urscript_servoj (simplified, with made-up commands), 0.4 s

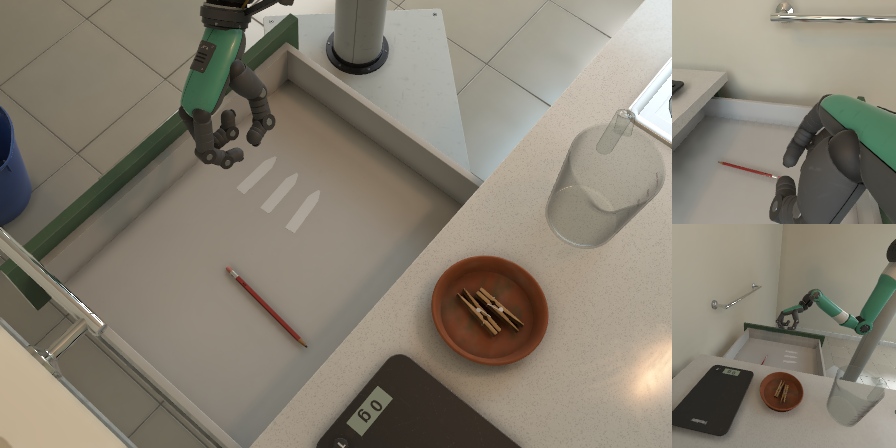R joints 41 1 119 20 -77 22, 555 -253 957, 39 35 -85, 65 -76 -1, 4, tips 24 41 133, 27 76 136, 9 54 93. Camera 1132 -209 1893, -44 6 -90, 8 100 3
servoj([0.7181, 0.0103, 2.0761, 0.3486, -1.3473, 0.3862])
rq_move(247)
set_thumb([0.024, 0.041, 0.133])
set_index([0.027, 0.076, 0.136])
set_middle([0.009, 0.054, 0.093])

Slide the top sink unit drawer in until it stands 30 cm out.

servoj([1.0194, 0.0397, 1.9350, 0.6544, -1.3730, 0.1053])
set_thumb([0.024, 0.041, 0.134])
